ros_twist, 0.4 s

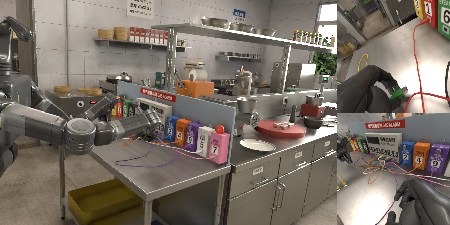R 576 19 133, -48 47 -74, 71 71 -1, 14, tips 17 27 106, 17 67 108, 6 43 74, -10 40 66, -22 39 59. L 448 610 32, 16 2 -99, 56 -83 7, 11, tips 15 -35 124, 24 -60 125, 6 -60 124, -10 -41 58, -21 -40 53. Base. Camera 418 -1169 526, 24 95 -21, 97 -23 6

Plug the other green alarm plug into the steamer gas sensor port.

right_twist: {linear: {x: -0.001, y: -0.001, z: 0.001}, angular: {x: 0.00, y: 0.00, z: 0.00}}
right_gripper: {position: 0.013}
right_thumb: {thumb_x: 0.000, thumb_y: 0.000, thumb_z: 0.000}
right_index: {index_x: 0.000, index_y: 0.000, index_z: 0.000}
right_middle: {middle_x: 0.000, middle_y: 0.000, middle_z: 0.000}
right_ring: {ring_x: 0.000, ring_y: 0.000, ring_z: 0.000}
right_little: {little_x: 0.000, little_y: 0.000, little_z: 0.000}
left_twist: {linear: {x: -0.035, y: 0.007, z: 0.134}, angular: {x: 0.08, y: -0.06, z: -0.81}}
left_gripper: {position: 0.000}
left_thumb: {thumb_x: 0.000, thumb_y: 0.000, thumb_z: 0.000}
left_index: {index_x: 0.000, index_y: 0.000, index_z: 0.000}
left_middle: {middle_x: 0.000, middle_y: 0.000, middle_z: 0.000}
left_ring: {ring_x: -0.002, ring_y: -0.002, ring_z: -0.002}
left_little: {little_x: -0.001, little_y: -0.003, little_z: -0.002}
cmd_vel: {linear: {x: 0.000, y: 0.000}, angular: {z: 0.000}}
